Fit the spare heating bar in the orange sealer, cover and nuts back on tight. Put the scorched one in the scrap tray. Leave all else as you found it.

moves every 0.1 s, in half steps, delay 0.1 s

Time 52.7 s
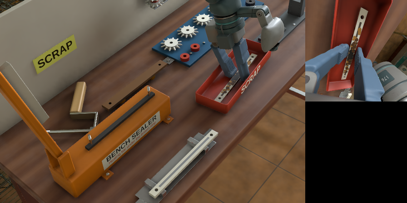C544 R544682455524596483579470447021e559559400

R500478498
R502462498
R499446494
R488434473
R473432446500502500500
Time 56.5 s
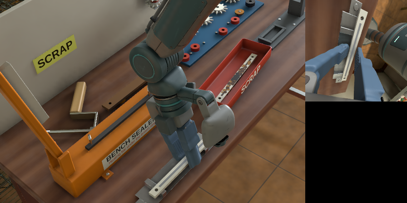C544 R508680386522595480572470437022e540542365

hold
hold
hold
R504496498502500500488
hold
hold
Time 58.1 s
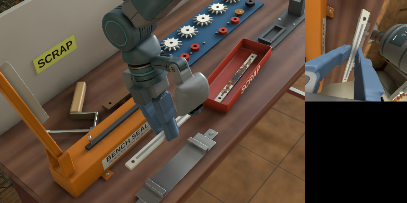C544 R494664396523595480571469437015e539544366

R428466551
R430484550500500500500
R436500548
R453512534500500500500
R479512516
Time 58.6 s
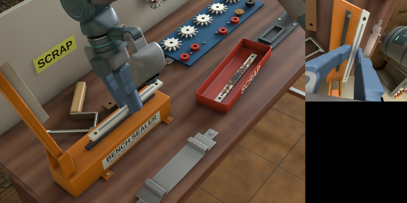C544 R478658407524595479571468438015e531554372

R498508502
hold
hold
hold
hold
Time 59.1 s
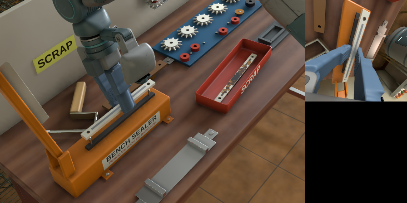C544 R475660410524595479572468438015e528557373

R502498500
R500498502500498500500
hold
R502500500
R504502498
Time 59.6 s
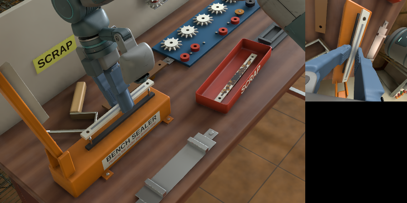C544 R474661410524595479572468438015e528558374

R504502498
R504502498
R502502500
hold
R502498500
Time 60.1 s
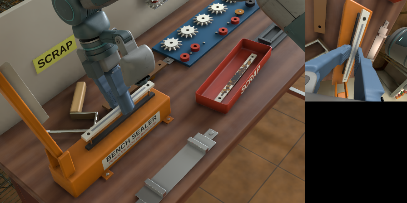C544 R474662410524595479572468438015e528558374

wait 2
R504506498
R504516498
R504522498
R502520500
R502516500
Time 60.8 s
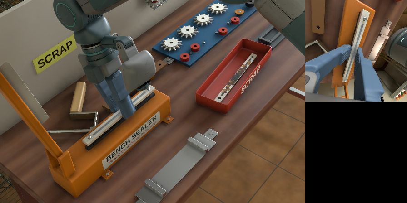C544 R474666410525595479572468438015e527560374

R504510500
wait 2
R502498498
hold
R502498498500500500510
R504498500500500500506
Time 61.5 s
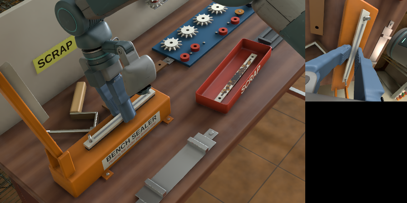C544 R474668410524595480572468438015e526561375

hold
hold
R502496498
R502484498
R502466502
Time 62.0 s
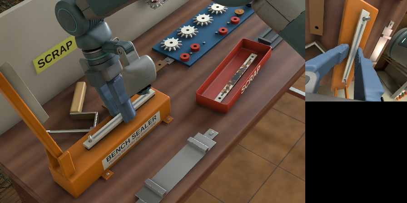C544 R475668410525595479572468438021e526561375

R506438520502500502500
R510422541502502504500
R514432571505502506500
R516458593505502508500
R519496603507500507500
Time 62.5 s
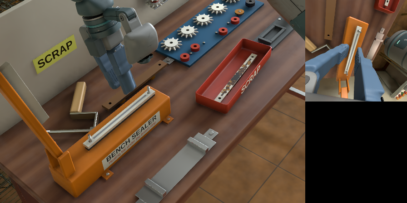C544 R476653423521596482573473437021e532558378

R519526601507502507500
R518552591507502507500
R515568583507500505500
R514578565507500505500
R510578545
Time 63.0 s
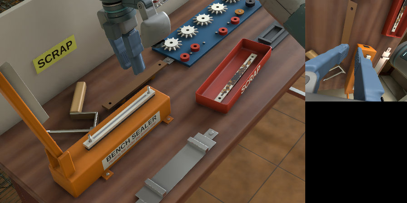C544 R480666446515598486573479435021e532570390

R508556521
R505530508502500502500
R502510500
R502506498
hold
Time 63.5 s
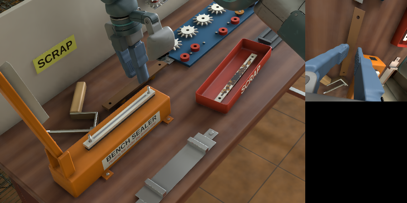C544 R480675449514598487573481435021e531575393

hold
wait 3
R504498498500500500510
hold
hold
R502496500
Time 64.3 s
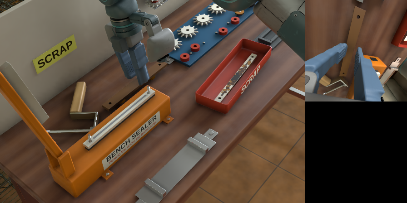C544 R480675449514598487573481435031e531575393

R502502500
R504510500
R504518500
R504520500
R502518500
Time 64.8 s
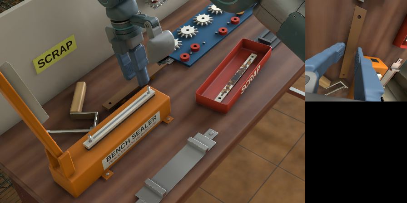C544 R480678449514598487573481435031e531577394

R502510500
R502504498
hold
hold
R502496500
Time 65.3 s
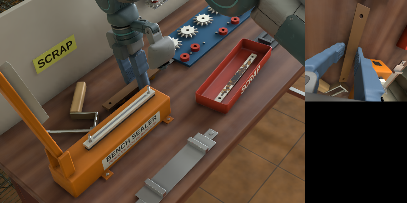C544 R480681449514598487573481435031e530578394

hold
hold
R504498498500500500488
hold
hold
R502496500
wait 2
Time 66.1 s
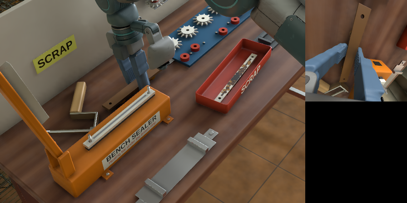C544 R480681449515598487573481435025e530578394

R504490498500500500491
R504480498
R501456490
R498428474
R496410454
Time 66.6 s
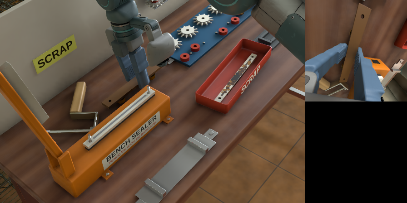C544 R480675448514598487573481435025e531573392

R494412436
R493426422
R490442413
R489462405500498498500
R489482399
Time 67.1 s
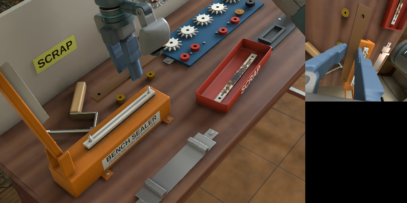C544 R478658432514598488573481435025e534558381

R491500400
R492514410
R494518434
R497516468498500500500
R501508492
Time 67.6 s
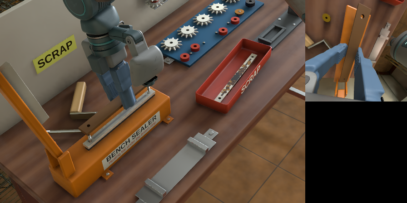C544 R475659409516598488574480435025e533550369

hold
hold
hold
hold
hold
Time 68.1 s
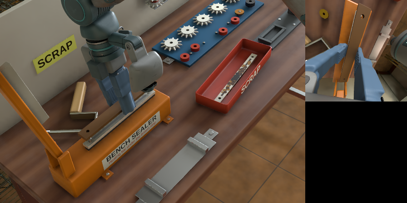C544 R475660409516598487574480435025e533550369

R502500500
R502502500500498500500
R504502500
R504502500
hold
R502502500
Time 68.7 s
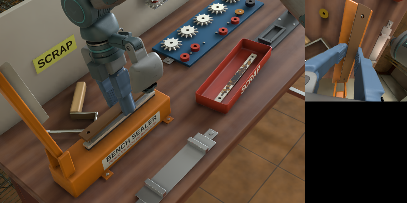C544 R475661409516598487574480436025e532551370

R502502500
R502502498
hold
hold
R504498500
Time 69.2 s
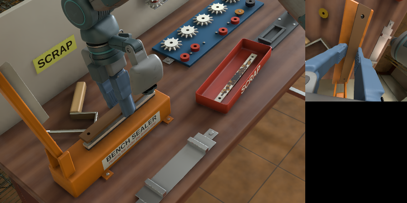C544 R475662409516598487574480436025e532551370

hold
hold
hold
R502508498
R502516498
R504520498
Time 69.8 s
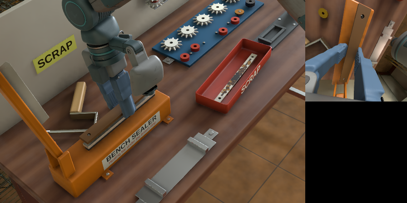C544 R475664409516598487574480436025e532552370

R504514500
hold
hold
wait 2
R502498498500500500510
R502498498500500500505
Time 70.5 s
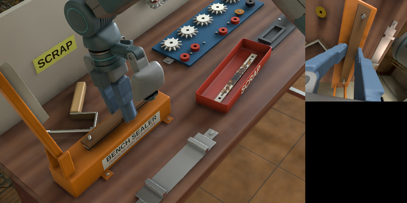C544 R475667409516598487574480436025e531553371

hold
hold
hold
hold
hold
hold
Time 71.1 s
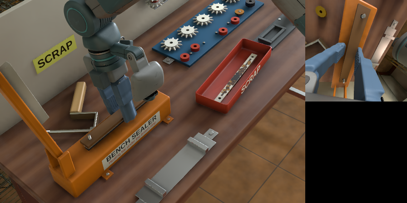C544 R475667409516598487574480436030e531553371

R504494500
R504490500
R502484500
R502474500
R499470516
R494472547
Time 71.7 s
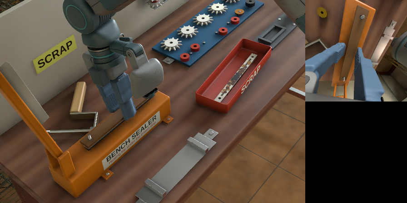C544 R475663409516598487574480436030e532552370

R489486573500502502500
R486500586
R487518581
R489536575
R492552563
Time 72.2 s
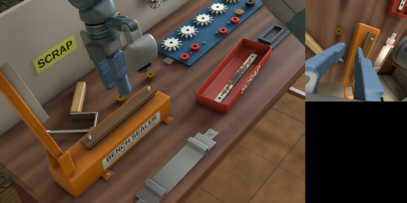C544 R472662426515598487574480436030e529561379

R494560547
R496552526502500502500
R501532510
R502514502
R504508498
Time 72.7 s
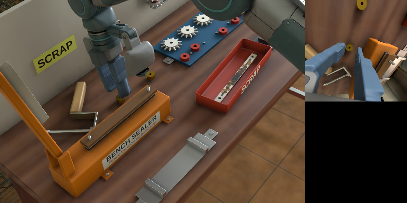C544 R469675437515598487574480436030e525574387

hold
R502502500
R502498500
hold
hold
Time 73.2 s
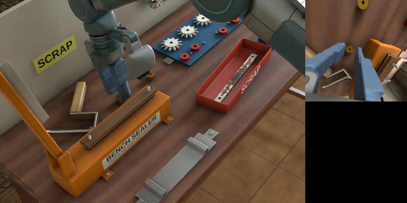C544 R470677437515598488574481435030e525575387

R500506500
R498516502
R498522502
R500520502
R502514500
R502508500
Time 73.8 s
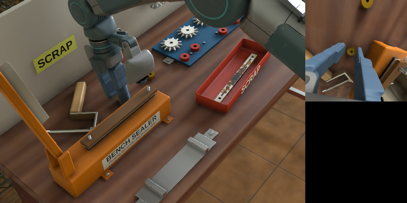C544 R469681437515598487574481435030e524578388

hold
hold
hold
R502496498500500500487
hold
hold
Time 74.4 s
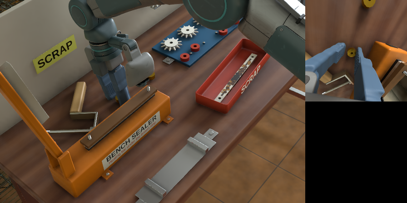C544 R468682438515598488574481435030e524579388

R504498500
R504496500
R504486500500500502494
R501470494
R498440474
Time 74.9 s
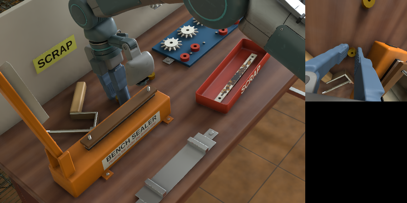C544 R468681438514598488574481435022e524578388

R492416451
R485412425
R482426409
R481444399
R479454395
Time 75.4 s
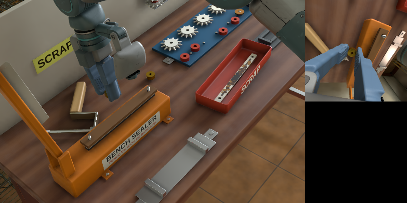C544 R464662419514598488574482435022e526561375

R480462391
R480468389
R481482395
R482498409
R489510445
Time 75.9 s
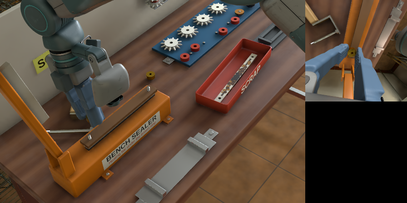C544 R459657393514598488574482435022e526552361

R498510478
hold
R504498502500498500500
hold
hold
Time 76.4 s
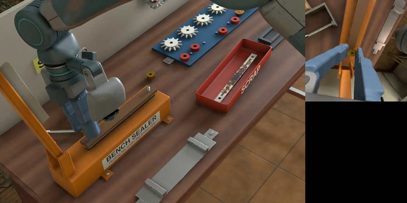C544 R458658390514598488575481436022e525552360

R504498498
R502500498
R502502498
R500504498
R502504498
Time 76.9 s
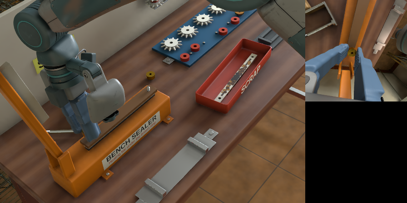C544 R458659390514598488575481436022e525553360

R502506498
R504508498
R502510500
R502506500
hold
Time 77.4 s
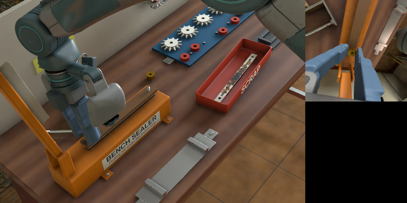C544 R458662390515598488575481436022e524554361

R502498498
hold
hold
R502498498500500500510
R502498498500500500504
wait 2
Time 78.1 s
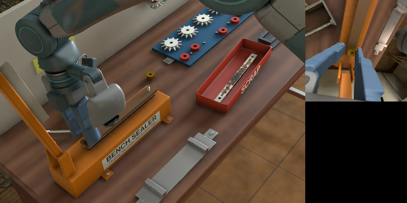C544 R458662390515598487574481436032e524554361

hold
hold
hold
hold
R502496500498500502500
R500494502496500504500
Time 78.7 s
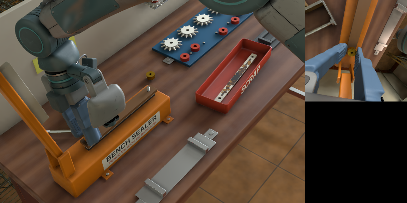C544 R458662390515598487575481436026e524554361

R491494495495500507500
R478494480495502507500
R477494472
R492494475
R520496500
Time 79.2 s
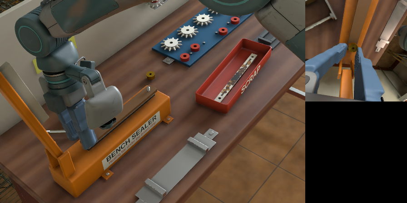C544 R455662386511598484575481436026e523554360

R554496539
R553496557
R530498543
R488498499
R452498454
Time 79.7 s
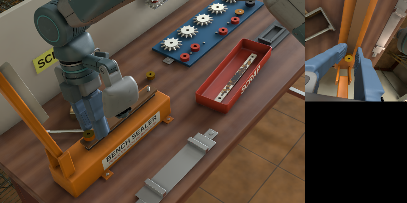C544 R462662394510598484575481436026e527552364

R450498440
R478498456
R520498498
R554496541
R553496557
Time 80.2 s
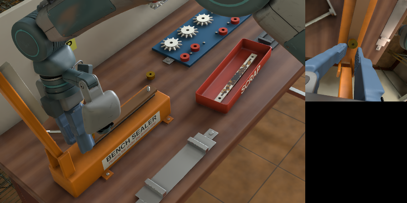C544 R457662387511598484575481436028e526552361

R528498542
R488498501
R452498456
R452498440
R476498456
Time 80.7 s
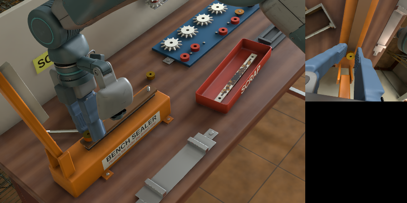C544 R459662390511598483575480437026e525554362

R520498498
R554496541
R553496557
R528496542
R488498501
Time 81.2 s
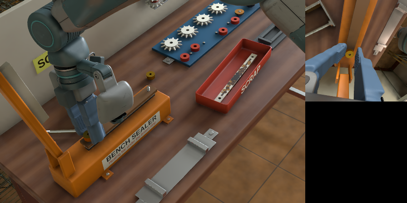C544 R462662393511598484575481436026e527552364

R452498456
R452500440
R476498456
R520498498
R554494541
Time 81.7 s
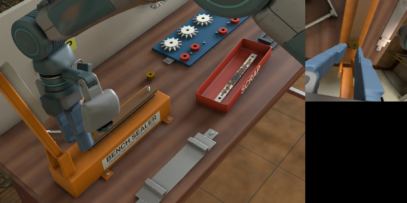C544 R455662385512598484575481436026e524553360

R553496557
R528498542
R488498501
R452498456
R452498440
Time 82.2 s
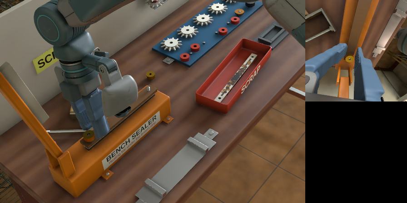C544 R460662392512598483575480437026e525554362

R474498452
R511500487
R534496519502500500500
R531496531504500498500
R521500528505500493500
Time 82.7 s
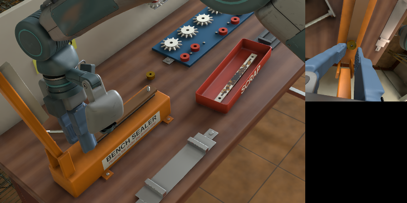C544 R457662387511598485575482437027e525553361

R505502514505502493500
hold
hold
hold
hold
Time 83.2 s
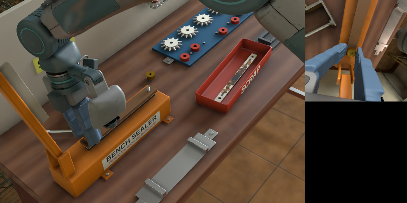C544 R458663390515598487574481436026e524554361

R502498500500500500485
hold
hold
hold
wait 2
R502498498500508502500
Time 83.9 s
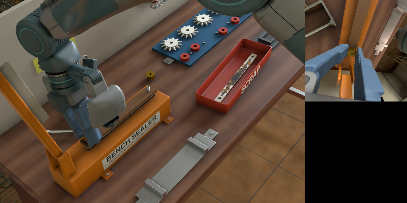C544 R458663390515598487574480436022e523555361

R502498496500522502500
R499498494500536502500
R499498494500542500500
R504496500500494500500
hold
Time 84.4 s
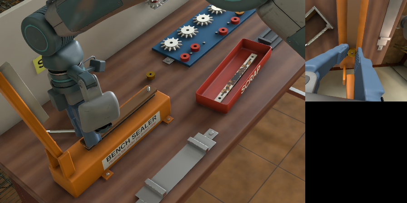C544 R458663389511598485559481422022e525554362

hold
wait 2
R504498500500498500510
R504498500500498500508
hold
hold
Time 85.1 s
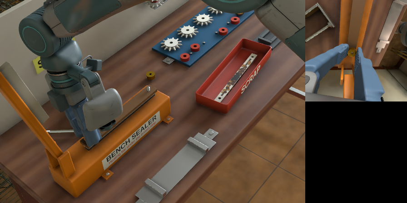C544 R458663390513598486567481428032e524554361

R502496500
R502492500
R502488500
R502478498
R504468502
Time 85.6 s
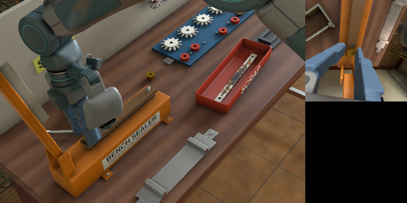C544 R458662390513598486568481429030e524554361

R514454523500498500500
R525450552
R535466577500496500500
R542488589500496500500
R545500594500496500500
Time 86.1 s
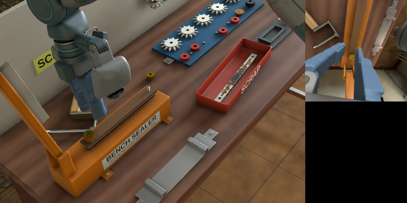C544 R464653404513598486569481430030e529552367

R545502596500496500500
R545502596500496500500
R545504594502496500500
R544512592502496500500
R544520590502494500500
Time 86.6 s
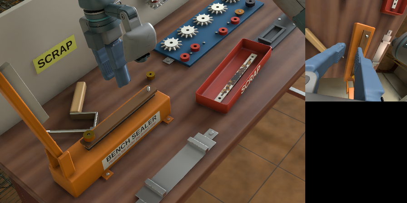C544 R473654426513598486571481433030e532556377

R542532589
R540540587500496500500
R537550581500496500500
R537558577
R532560565502498502500
